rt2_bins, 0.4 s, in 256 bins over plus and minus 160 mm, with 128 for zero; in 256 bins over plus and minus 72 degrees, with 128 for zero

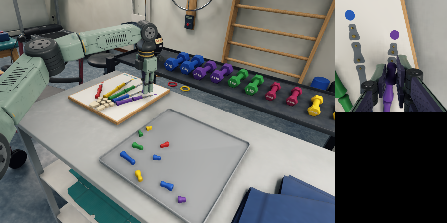R 855 87 63, 0 0 -100, -25 -97 0, 14. Base. Camera 212 -480 511, 68 47 -55, 59 -80 5

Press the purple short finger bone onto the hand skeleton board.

0 128 128 117 128 128 128 255 128 128 128
